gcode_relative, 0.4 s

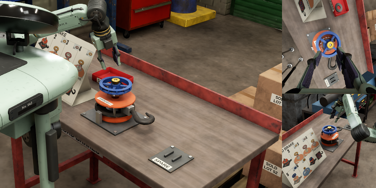R 621 1 269, 35 0 -94, 81 -51 30, 44. Base. Camera -751 -965 1009, 76 45 -46, 53 -84 5

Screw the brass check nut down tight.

G91 G1 X-2.7 Y-0.1 Z2.8 A-0.5 B-0.9 C1.4 S44.5
